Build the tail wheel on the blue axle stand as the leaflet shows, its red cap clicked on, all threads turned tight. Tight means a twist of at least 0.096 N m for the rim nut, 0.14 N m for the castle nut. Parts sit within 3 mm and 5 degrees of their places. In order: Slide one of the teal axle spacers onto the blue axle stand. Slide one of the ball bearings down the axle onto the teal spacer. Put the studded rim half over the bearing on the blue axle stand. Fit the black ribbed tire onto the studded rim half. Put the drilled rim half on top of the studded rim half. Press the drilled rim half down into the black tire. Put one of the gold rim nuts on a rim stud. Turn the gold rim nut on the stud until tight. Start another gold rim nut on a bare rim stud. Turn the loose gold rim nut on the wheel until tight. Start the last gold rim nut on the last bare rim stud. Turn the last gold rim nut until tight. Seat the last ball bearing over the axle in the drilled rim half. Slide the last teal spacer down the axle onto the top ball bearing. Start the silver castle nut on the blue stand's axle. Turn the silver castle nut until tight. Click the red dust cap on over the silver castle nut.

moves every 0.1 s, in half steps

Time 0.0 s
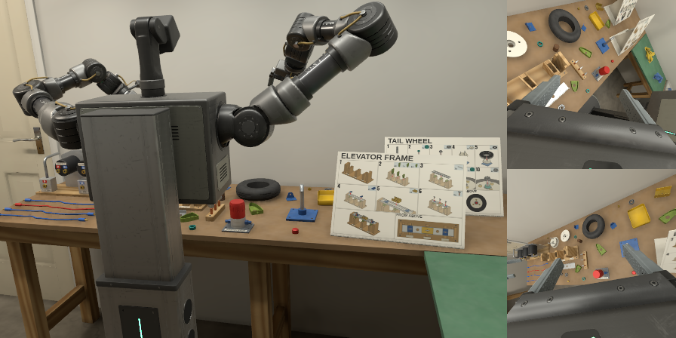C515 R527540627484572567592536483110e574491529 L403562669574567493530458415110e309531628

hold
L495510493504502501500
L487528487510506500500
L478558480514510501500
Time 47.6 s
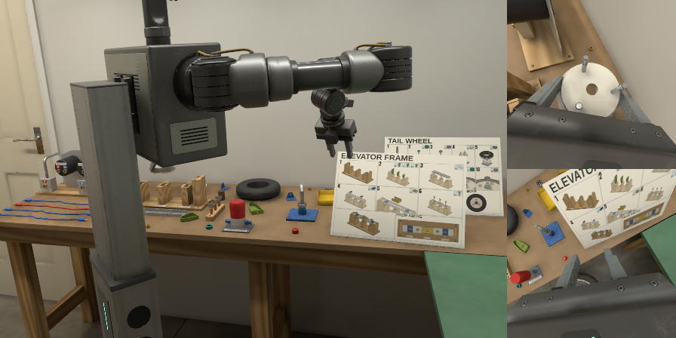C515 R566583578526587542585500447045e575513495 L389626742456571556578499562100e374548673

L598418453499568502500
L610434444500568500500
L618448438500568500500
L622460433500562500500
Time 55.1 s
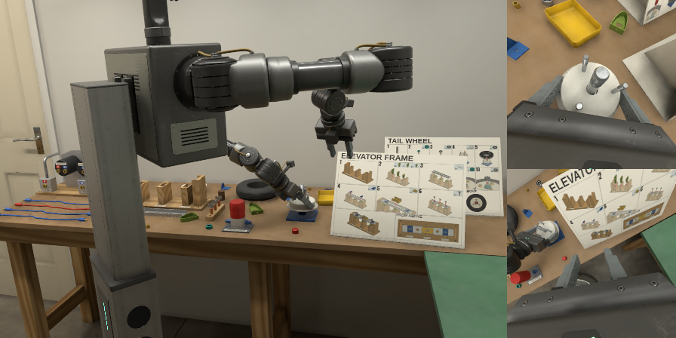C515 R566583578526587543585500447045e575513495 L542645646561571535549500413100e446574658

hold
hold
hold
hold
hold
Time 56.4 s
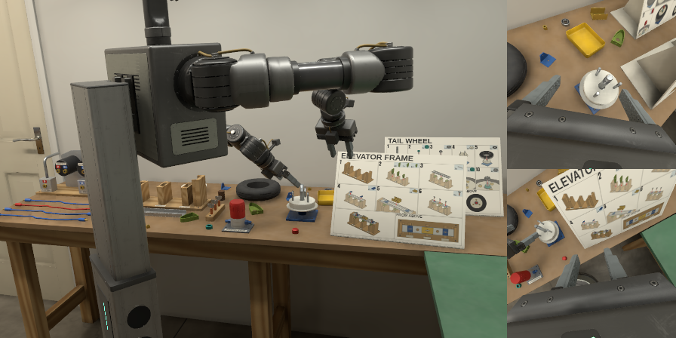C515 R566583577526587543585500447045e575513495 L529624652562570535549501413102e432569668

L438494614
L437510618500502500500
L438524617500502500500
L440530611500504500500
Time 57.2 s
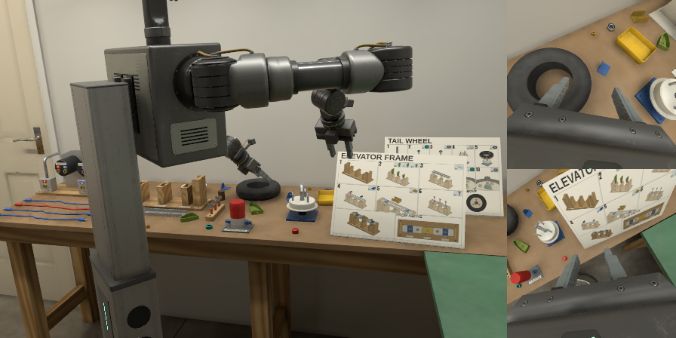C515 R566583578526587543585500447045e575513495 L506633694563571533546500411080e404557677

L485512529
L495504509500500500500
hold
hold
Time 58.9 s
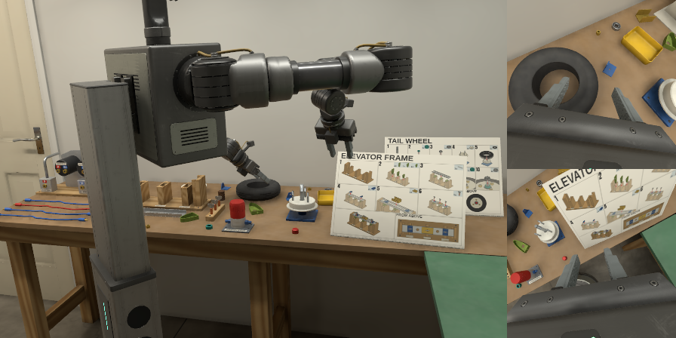C515 R566583578526587543585500447045e575513495 L506636697563571533546500411080e404557677

L520546513
L517542511
L513536506
L508532503
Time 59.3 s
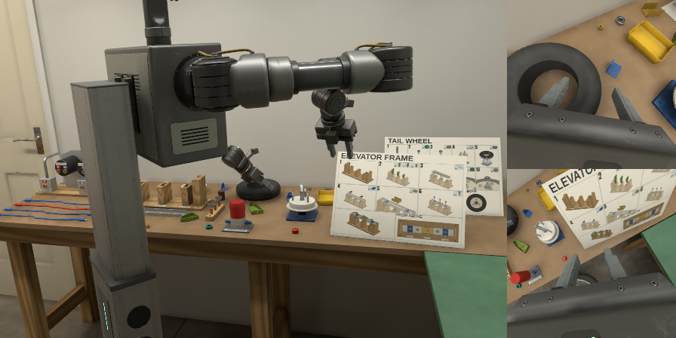C515 R566583578526587542585500447045e575513495 L510645699563571532546500411080e410563674

L505532504
L503528502
L504516501
L502506501500500500460
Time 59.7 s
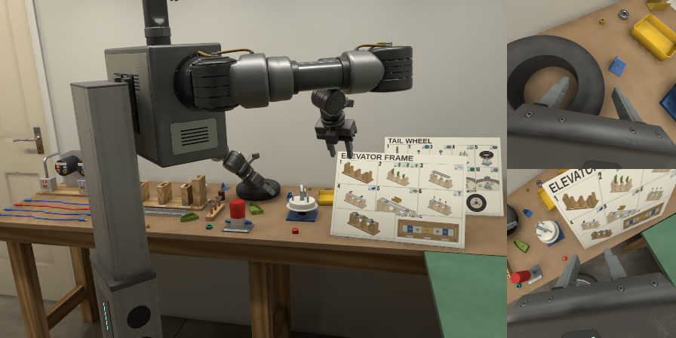C515 R566583578526587542585500447045e575513495 L511649700563571532546500411080e413566673

L500500500500500500460
L498498499500500500460
L498498499500500500460
L500500500500500500460
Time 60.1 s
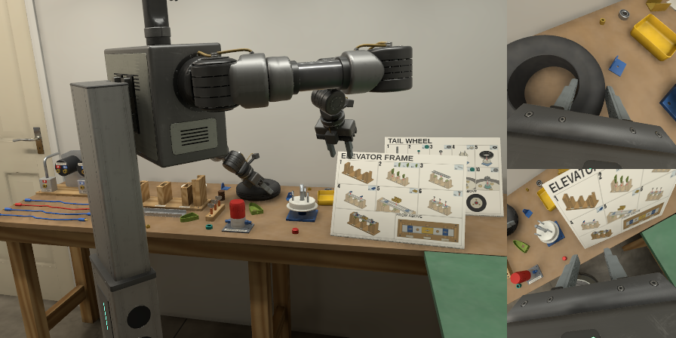C515 R566583578526587543585500447045e575513495 L510649700563571532546500411050e413566673

L503500500500500500460
L503500500500500500490
L502500501500500500490
L502500501500500500490
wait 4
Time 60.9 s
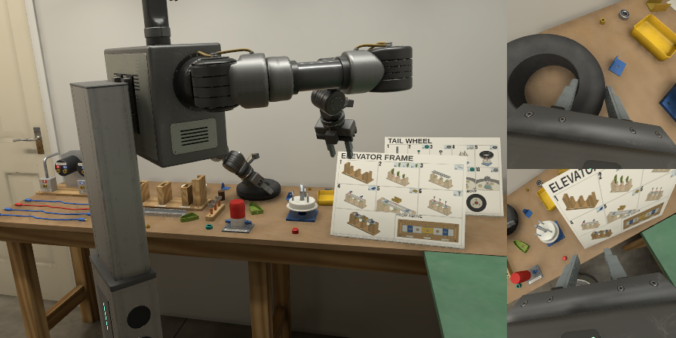C515 R566583578526587543585500447045e575513495 L510649700563571533546500411049e413566673

L502476497500502500500
L505446491500506500500
L511412476503518500500
L512392453504532501500
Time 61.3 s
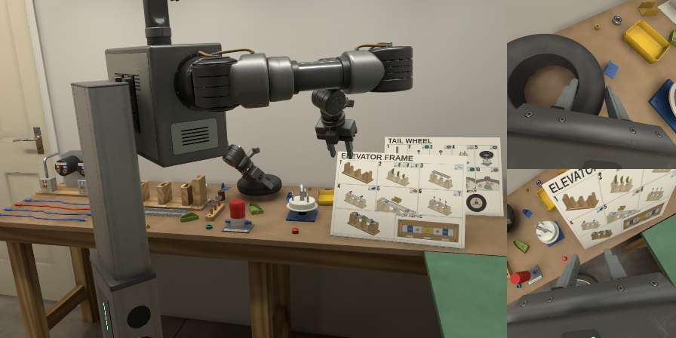C515 R566583578526587542585500447045e575513495 L511641698564571528542499409049e410561675

L520388429503544500500
L527396411503552500500
L532412395503558500500
L534422386504562498500
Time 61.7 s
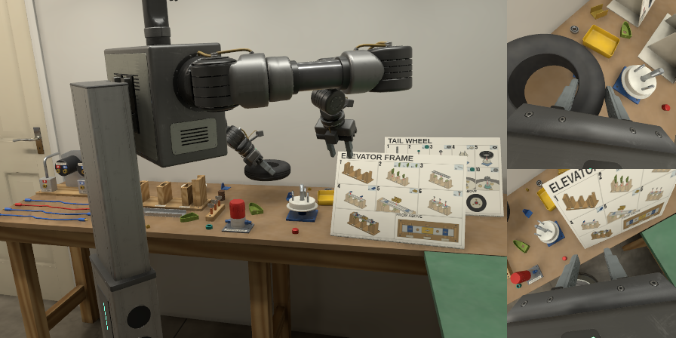C515 R566583578526587542585500447045e575513495 L516621681570571505509499400049e408550680

L534434379504564498500
L534444374504564498500e549474508
L536456370501566498500
L536466368501568498500
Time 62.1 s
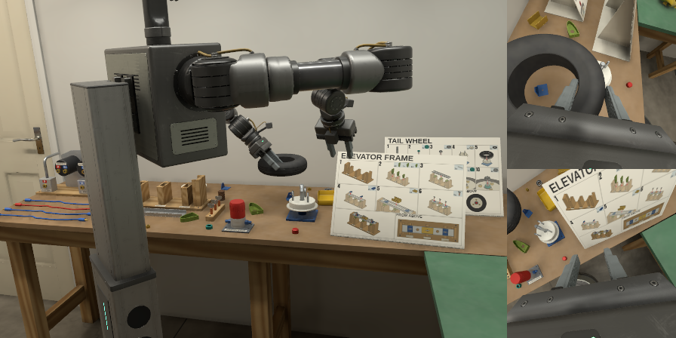C515 R566583578526587542585500447045e575513495 L522611656565571474464499407049e417546682

L535484375502568497500
L530502391502564497500
L521520422502548497500
L511526457504526498500
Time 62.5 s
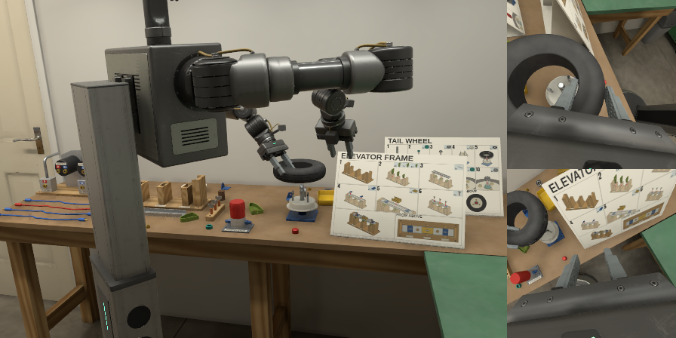C515 R566583578526587542585500447045e575513495 L529611633548571448428498431049e435546678

L502520481502510497500
hold
L497496500502500497500
hold
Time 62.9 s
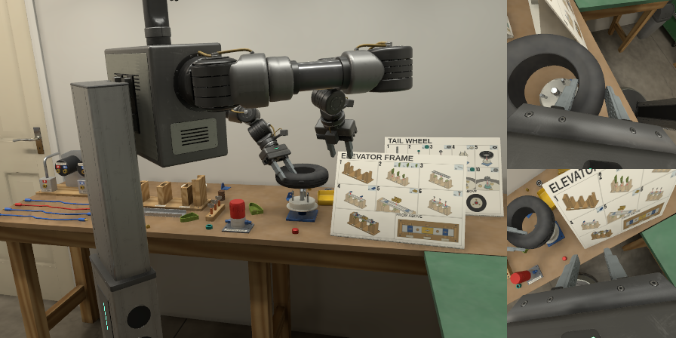C515 R566583578526587542585500447045e575513495 L529614631546571446425499434049e438547677

L500496500502500497500
hold
L500496500
L500494500504500495500
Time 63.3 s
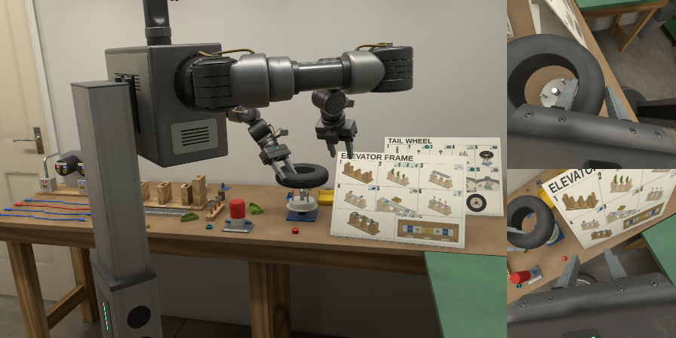C515 R566583578526587542585500447045e575513495 L529614631546571446425499434049e437547677

hold
hold
hold
L499518502500500500500
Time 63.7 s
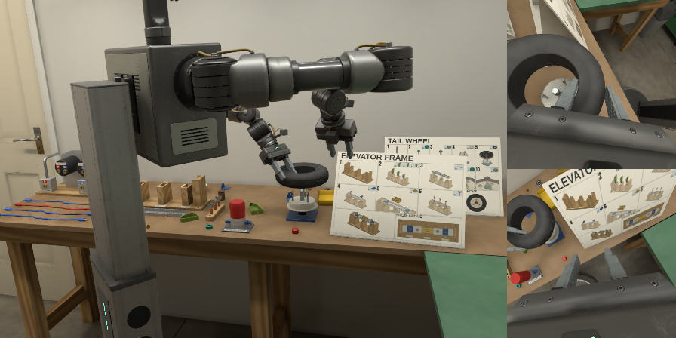C515 R566583578526587542585500447045e575513495 L529614631546571447425500434049e437547677

L499540502
L499560502
L500562503
L497556500503500500500
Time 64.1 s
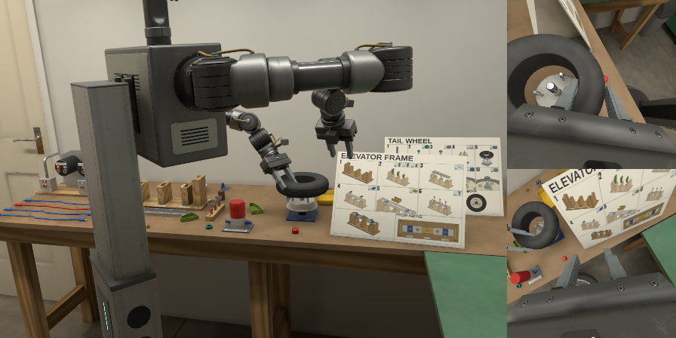C515 R566583578526587542585500447045e575513495 L529625631545571446424499435049e439553674

L498540499
L500526500
L498520499
L499514502
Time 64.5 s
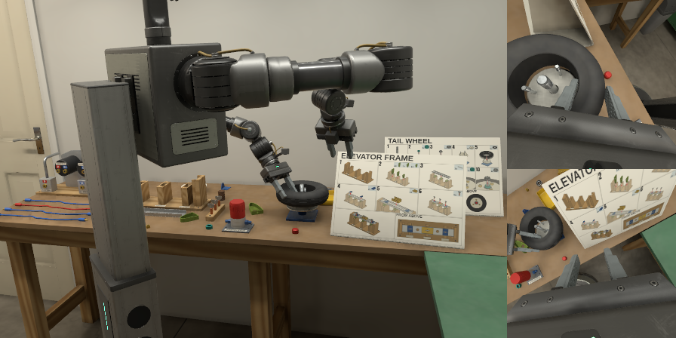C515 R566583578526587542585500447045e575513495 L529633631545572446424498435049e441556672

L499514502
L499522502
L500526500
L498518499
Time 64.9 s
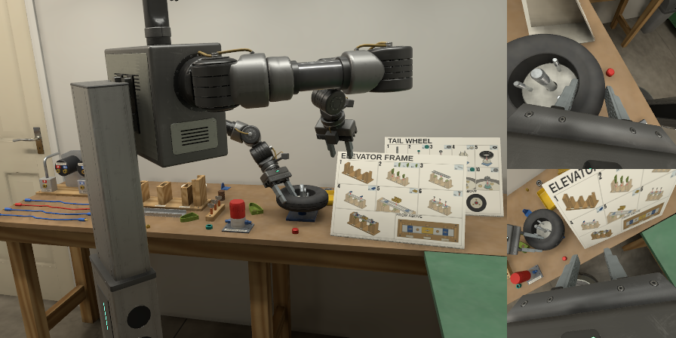C515 R566583578526587542585500447045e575513495 L529638631545572446424498435049e442559671

L500504500
hold
hold
L500496500501500498510
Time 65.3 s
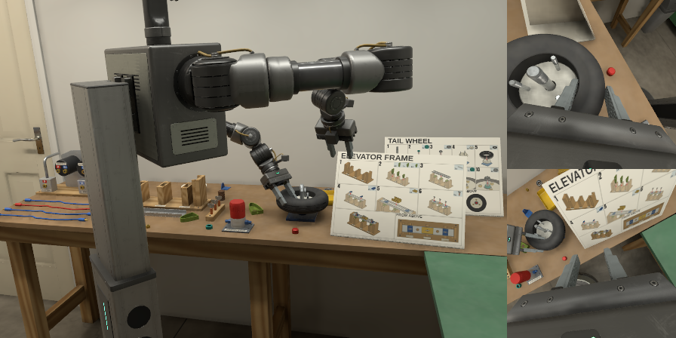C515 R566583578526587542585500447045e575513495 L529639631545572447424499435049e442559670

L500498500500500500509
hold
hold
hold
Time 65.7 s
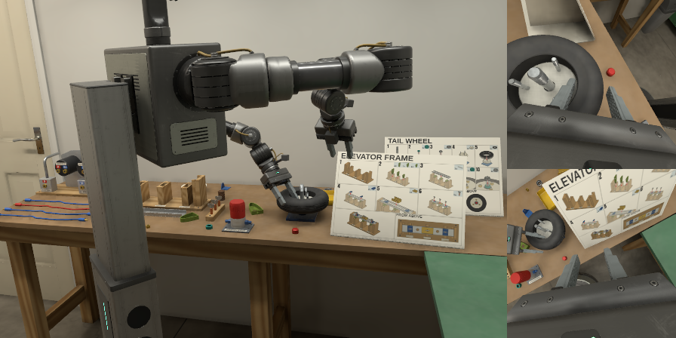C515 R566583578526587543585500447045e575513495 L529638631545572447424499435058e442559670

hold
hold
hold
hold
L500482500
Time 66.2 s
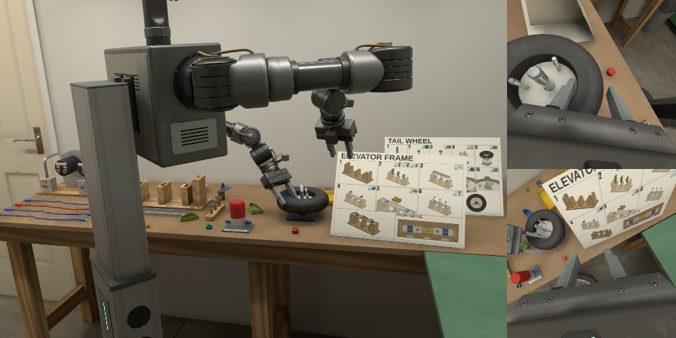C515 R566583578526587543585500447045e575513495 L529638631545572447424499435058e442559670

R500500500 L500462500
L500444500
L496442505
L480452535506500505500
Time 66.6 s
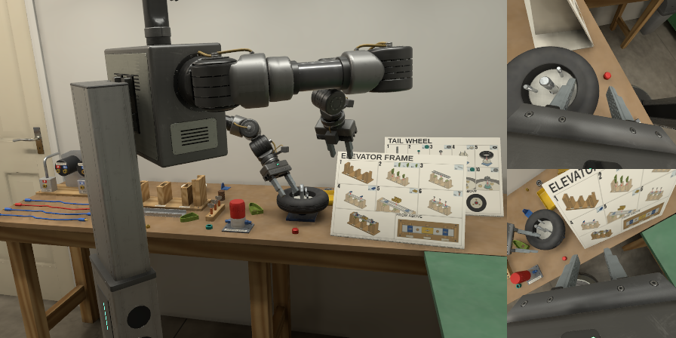C515 R566583578526587543585500447045e575513495 L529629632545572447424499434058e440554674

L459470567511498511500
L443486595514498514500
L430498608514498514500
L423506610516498512500
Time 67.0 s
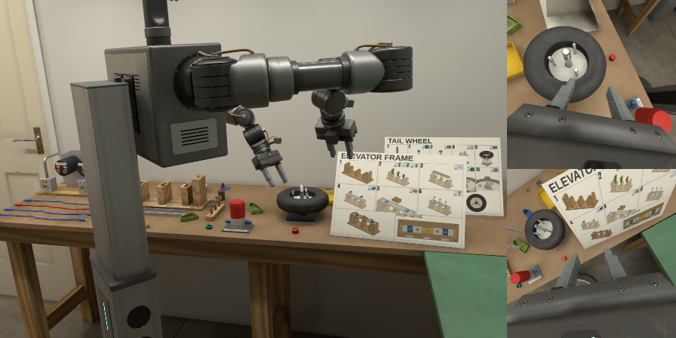C515 R566583578526587543585500447045e575513495 L518625649539580454425499433058e433546679

L420508608516498512491
L417510605513500513500
L415510601513500513500
L412512599513498513500
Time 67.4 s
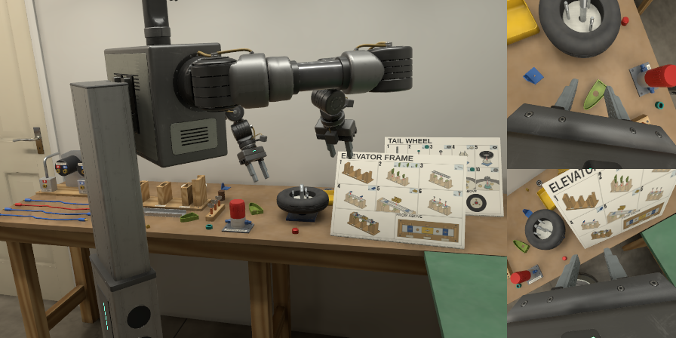C515 R566583578526587543585500447045e575513495 L501627671533587463426499433049e424540683

L409512596513498513500
L404514592511498511500
L402512591513498510500
L399514589514498511500
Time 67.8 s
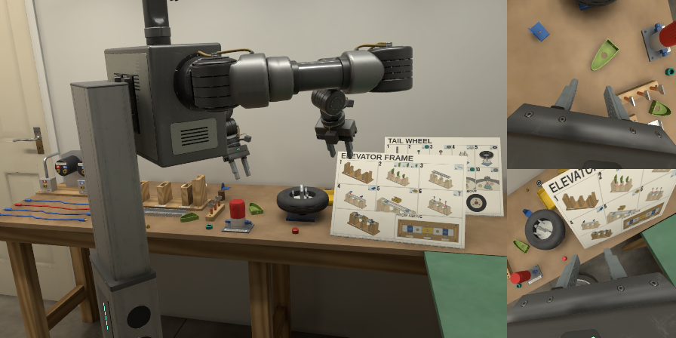C515 R566583578526587543585500447045e575513495 L482630691526592471427499431049e415536685

L399514583513500513500
L393516581513500513500
L392516578513498513500
L389516576513498513500
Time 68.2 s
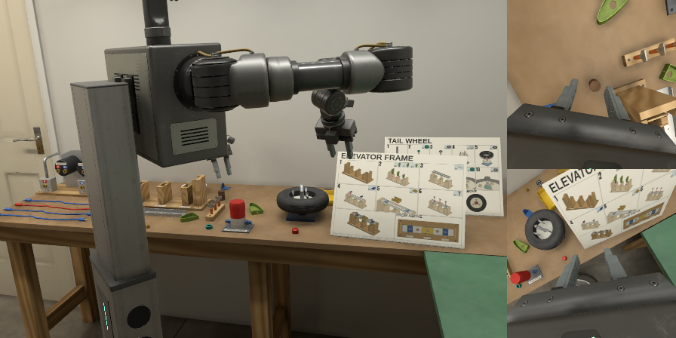C515 R566583578526587543585500447045e575513495 L461633708519596480428499431049e409534685

L389518573513498513500
L387518569514498514500
L385520568516498515500
L389520560516498515500
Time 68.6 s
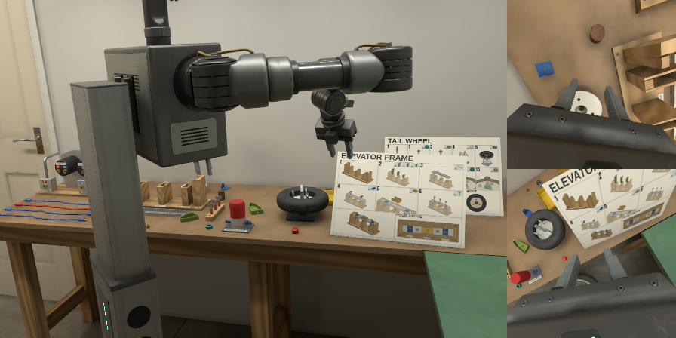C515 R566583578526587543585500447045e575513495 L437637722510599489429499430049e403534685

L394518554516498515500
L415514543514500511500
L439510528511500509500
L468506515
